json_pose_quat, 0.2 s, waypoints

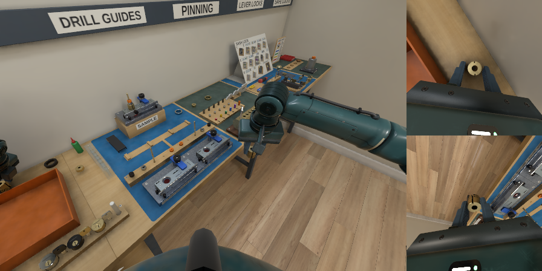R 486 -156 156, 19 -2 -98, 10 99 0, 28. L 443 710 25, -1 48 -88, 100 1 0, 40. Base. Head 0 41. Camera 113 0 547, 75 0 -66, 0 -100 0
{"right": {"position": [0.486, -0.156, 0.156], "rotation": [0.097, 0.051, 0.994, -0.006], "gripper": 0.028}, "left": {"position": [0.443, 0.710, 0.025], "rotation": [0.177, -0.682, -0.689, -0.172], "gripper": 0.040}, "base": [0.000, 0.000, 0.000], "head": [0.001, 0.722]}

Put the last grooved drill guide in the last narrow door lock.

{"right": {"position": [0.486, -0.156, 0.157], "gripper": 0.018}, "left": {"gripper": 0.018}, "head": [-0.001, 0.719]}
